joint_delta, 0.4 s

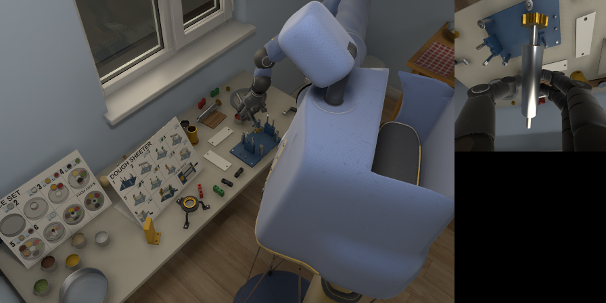R joints 35 93 -75 129 -48 -38 67, 420 -598 207, 23 -19 -95, 66 75 1, 29, tips 0 -25 176, 15 26 178, -15 27 178. Torso joints 918. Base. Camera 46 692 1523, 23 -60 -77, -93 -35 0

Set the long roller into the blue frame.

R541522441512533512650485t500522491i500477491m500479493 T501 B500500500
